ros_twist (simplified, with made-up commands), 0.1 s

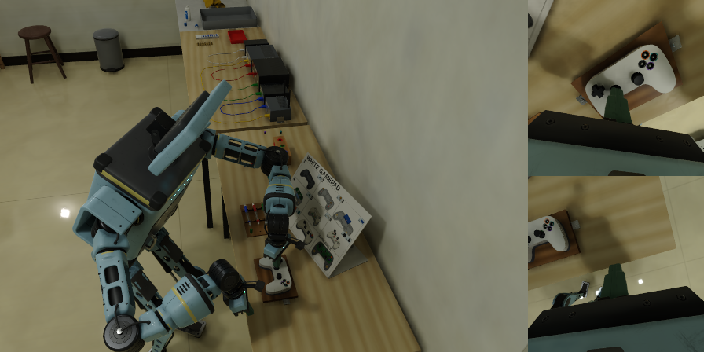R 510 -215 124, 31 17 -93, 49 -87 0, 0. L 505 49 57, 2 -2 -100, -21 -98 1, 0. Base. Camera 834 -958 1364, -28 72 -64, 93 38 2

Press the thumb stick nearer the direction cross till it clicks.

right_twist: {linear: {x: 0.000, y: 0.000, z: 0.000}, angular: {x: 0.00, y: 0.00, z: 0.00}}
right_gripper: {position: 0.000}
left_twist: {linear: {x: 0.000, y: 0.000, z: 0.000}, angular: {x: 0.00, y: 0.00, z: 0.00}}
left_gripper: {position: 0.000}
cmd_vel: {linear: {x: 0.000, y: 0.000}, angular: {z: 0.00}}
